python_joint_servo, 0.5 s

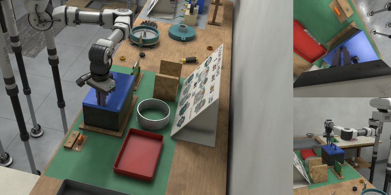R joints -32 90 84 112 88 95 22, 664 -184 155, 1 0 -100, -98 21 -1, 8. Torso joints 640. Base. Camera 1191 -964 967, -30 71 -64, 90 44 7
arm.servo_j([-0.564, 1.570, 1.471, 1.951, 1.540, 1.661, 0.393])
arm.gripper.move(0.008)
torso.move(0.640)
base.move(0.000, 0.000, 0.000)

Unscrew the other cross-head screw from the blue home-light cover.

arm.servo_j([-0.564, 1.568, 1.473, 1.953, 1.545, 1.664, -0.801])
arm.gripper.move(0.000)
torso.move(0.642)
